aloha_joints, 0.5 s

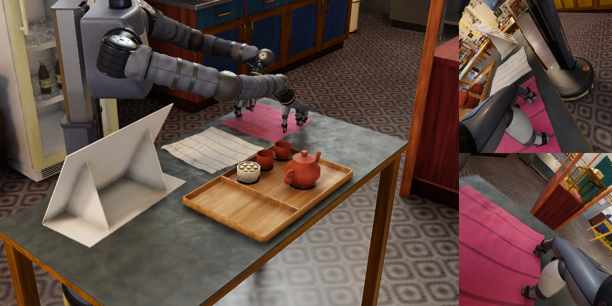R joints 71 -4 -95 49 67 -40 17, 631 134 815, 0 0 -100, 72 70 0, 70, tips 15 4 124, 23 89 126, 6 89 125, -10 40 66, -21 39 59. L joints 47 48 -55 81 99 -93 -102, 459 268 815, 0 0 -100, 61 79 0, 70, tips 15 -5 125, 23 -90 126, 6 -89 125, -10 -40 66, -21 -39 59. Torso joints 698. Base. Camera 383 -1800 1710, 1 89 -46, 100 0 0
[0.813, 0.830, -0.968, 1.405, 1.727, -1.631, -1.788, 0.73, 0.015, -0.005, 0.125, 0.023, -0.090, 0.126, 0.006, -0.089, 0.125, -0.010, -0.040, 0.066, -0.021, -0.039, 0.059, 1.246, -0.063, -1.651, 0.863, 1.169, -0.692, 0.303, 0.72, 0.015, 0.004, 0.124, 0.023, 0.089, 0.126, 0.006, 0.089, 0.125, -0.010, 0.040, 0.066, -0.021, 0.039, 0.059, 0.698, 0.000, 0.000, 0.000]

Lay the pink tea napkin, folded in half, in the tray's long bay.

[0.811, 0.828, -0.969, 1.402, 1.725, -1.629, -1.791, 0.47, 0.016, -0.023, 0.124, 0.023, -0.083, 0.126, 0.006, -0.079, 0.124, -0.010, -0.040, 0.063, -0.021, -0.039, 0.057, 1.240, -0.067, -1.647, 0.856, 1.164, -0.692, 0.300, 0.73, 0.015, 0.004, 0.124, 0.023, 0.089, 0.126, 0.006, 0.090, 0.125, -0.010, 0.040, 0.067, -0.021, 0.039, 0.059, 0.698, 0.000, 0.000, 0.000]
